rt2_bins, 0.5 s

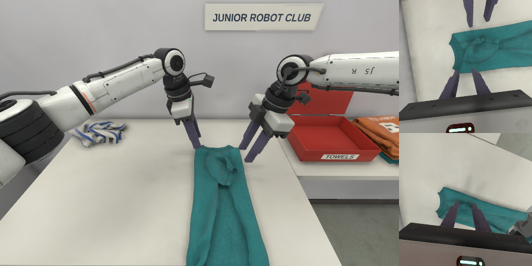R 522 -144 862, -1 24 -97, -98 -17 -3, 40. L 580 9 862, 0 -25 -97, -100 0 0, 40. Base. Head 0 40. Camera 155 0 1249, 76 0 -64, 0 -100 0

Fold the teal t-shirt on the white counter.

0 172 135 101 127 143 96 175 130 127 101 128 135 128 176 128 128 128 128 128
